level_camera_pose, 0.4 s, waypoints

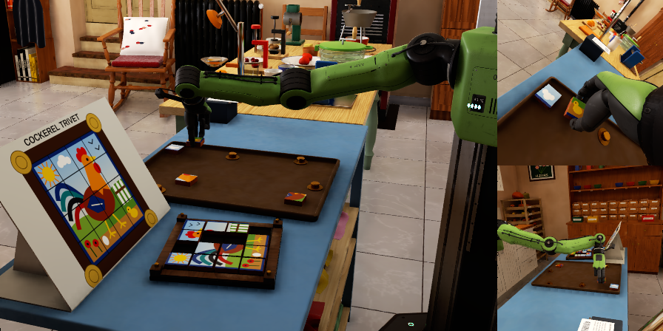R -151 550 1589, 0 100 0, 19 0 98, 40, tips 15 18 124, 24 73 125, 6 73 125, -10 41 58. Base. Camera 605, 0 37 93, 100 -1 0
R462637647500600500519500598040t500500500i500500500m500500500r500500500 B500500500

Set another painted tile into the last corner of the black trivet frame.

R458633629503600498489502599025t501512498i499494499m499495499r500501498
